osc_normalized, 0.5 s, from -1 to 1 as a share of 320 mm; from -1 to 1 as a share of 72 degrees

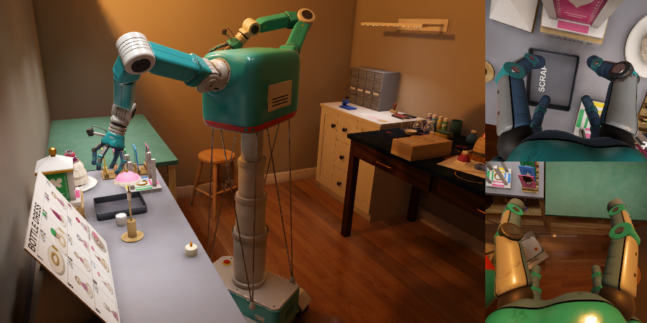R 309 -188 464, 49 48 -73, 35 -87 -34, 126, tips 0 -73 123, 72 0 123, 0 72 123, -72 0 123. L 252 571 157, 14 37 -92, 90 33 27, 76, tips 0 45 123, 45 0 123, 0 -45 123, -45 0 123. Base. Camera -896 1397 664, 53 -78 -34, -83 -56 1

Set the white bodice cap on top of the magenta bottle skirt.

[0.000, 0.000, 0.000, 0.000, 0.000, 0.000, -1.00, 0.000, 0.000, 0.000, 0.000, 0.000, 0.000, 0.000, 0.000, 0.000, 0.000, 0.000, 0.000, -0.335, 0.096, -0.166, -0.252, 0.008, 0.473, -0.22, 0.000, 0.000, 0.000, 0.000, 0.000, 0.000, 0.000, 0.000, 0.000, 0.000, 0.000, 0.000, 0.000, 0.000, 0.000]
